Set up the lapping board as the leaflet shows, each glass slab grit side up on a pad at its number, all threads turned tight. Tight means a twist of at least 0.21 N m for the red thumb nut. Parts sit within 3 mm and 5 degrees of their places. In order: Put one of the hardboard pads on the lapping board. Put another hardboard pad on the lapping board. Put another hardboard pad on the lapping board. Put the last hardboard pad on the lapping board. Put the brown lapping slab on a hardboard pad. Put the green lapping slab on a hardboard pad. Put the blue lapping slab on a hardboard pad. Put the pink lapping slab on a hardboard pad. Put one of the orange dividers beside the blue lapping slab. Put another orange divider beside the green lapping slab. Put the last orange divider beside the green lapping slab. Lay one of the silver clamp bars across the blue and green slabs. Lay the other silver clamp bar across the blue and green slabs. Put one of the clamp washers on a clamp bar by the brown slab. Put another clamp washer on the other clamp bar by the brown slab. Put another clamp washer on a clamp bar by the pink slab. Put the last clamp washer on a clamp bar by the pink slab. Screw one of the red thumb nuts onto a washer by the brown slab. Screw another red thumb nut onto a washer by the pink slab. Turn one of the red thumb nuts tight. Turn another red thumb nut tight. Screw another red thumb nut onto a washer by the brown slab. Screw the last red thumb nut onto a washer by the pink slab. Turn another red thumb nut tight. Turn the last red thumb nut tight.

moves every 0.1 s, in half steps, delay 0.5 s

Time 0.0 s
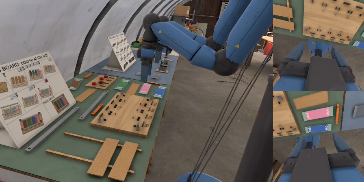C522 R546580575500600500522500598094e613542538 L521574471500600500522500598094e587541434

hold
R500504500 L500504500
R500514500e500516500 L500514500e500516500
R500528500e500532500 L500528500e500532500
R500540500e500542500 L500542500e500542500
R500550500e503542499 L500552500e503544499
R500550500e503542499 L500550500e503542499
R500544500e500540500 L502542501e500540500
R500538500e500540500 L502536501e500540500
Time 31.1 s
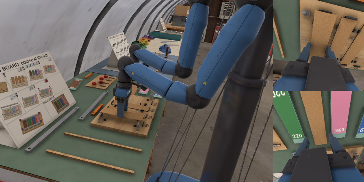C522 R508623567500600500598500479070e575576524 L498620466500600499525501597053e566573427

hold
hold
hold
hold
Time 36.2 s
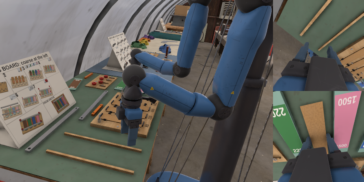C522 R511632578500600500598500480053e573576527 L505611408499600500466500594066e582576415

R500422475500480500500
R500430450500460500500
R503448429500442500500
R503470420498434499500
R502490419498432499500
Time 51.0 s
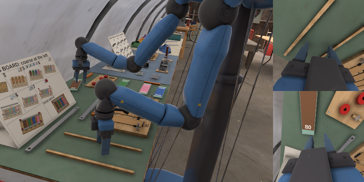C522 R430617552496600501593504537022e508578537 L483626412499600500465500594066e559591420

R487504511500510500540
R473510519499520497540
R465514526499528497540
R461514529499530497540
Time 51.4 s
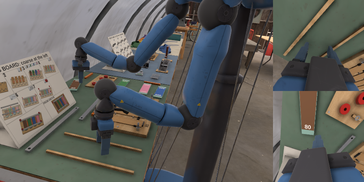C522 R430617553497600500593503536000e508577537 L482626412499600500465500594066e559591420

R462512527499530497540
R470508520500522500540
R482504513500514500531
R492502507
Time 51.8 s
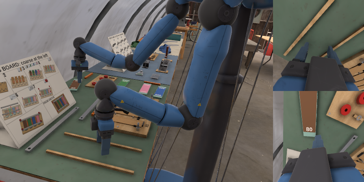C522 R426619555498600500597501526003e502574539 L483626412499600500465500594066e559591420

hold
hold
hold
hold
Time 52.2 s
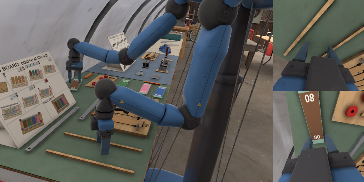C522 R418622561500600500600500507061e495568542 L482626412499600500465500594066e559591420

R501502510
R498506524
R495512545
R496518557
R498530545
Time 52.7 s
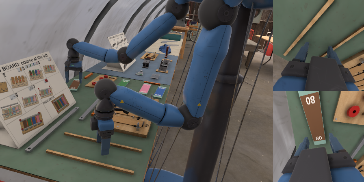C522 R418622561500600500600500505070e495567542 L482626412499600500465500594066e559591420

R497538521502498501500
R499532506
R500518500
hold
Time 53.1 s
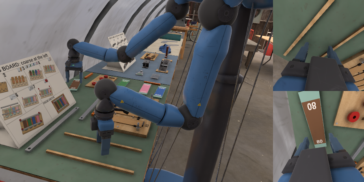C522 R417624568500600500600500505070e493565547 L482626412499600500465500594066e559591420

R500502500
R500500500500500500460
R500500500500500500460
R500500500500500500460
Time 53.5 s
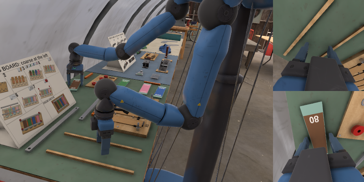C522 R417631573500600500600500506070e492563548 L482626412499600500465500594066e559591420

R501500498500500500460
R501500498500500500490
R500500500500500500490
R500500500500500500490
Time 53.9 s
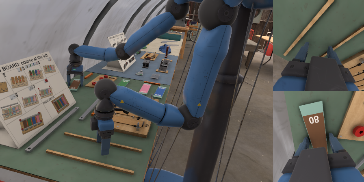C522 R417632573500600500600500506070e492563548 L482626412499600500465500594066e559591420

hold
hold
hold
hold
hold
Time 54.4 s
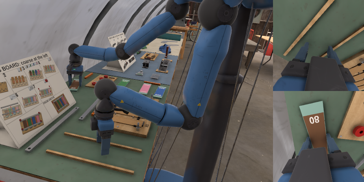C522 R417632573500600501600500506053e492563548 L482626412499600500465500594066e559591420

R500484500
R504466497
R512442486499494502500
R529426468499484502500
R553442438501468503500
R575472414500456504500
R587492402500450504500
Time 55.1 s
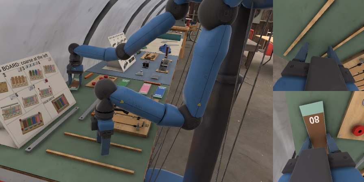C522 R417628573500600500600500506053e493564548 L482626412499600500465500594066e559591420

R586498399500450504500
R586500399500450504500
R586500399502448505500
R581500396502448505500
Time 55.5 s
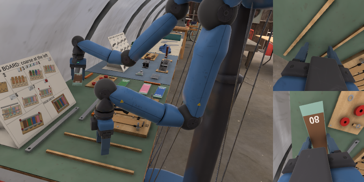C522 R427617560497600500596503528053e505575540 L482626412499600500465500594066e559591420

R576500391500448504500
R568500387501448503500
R559500382503448504500
R550500377503448504500
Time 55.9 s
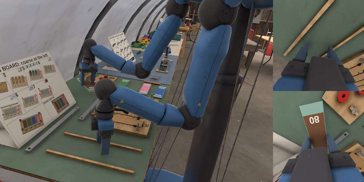C522 R446617538492600499578507562053e525586531 L482626412499600500465500594066e559591420

R546500377501450503500
R538500386501454503500
R532500401502460501500
R524498429501470498500
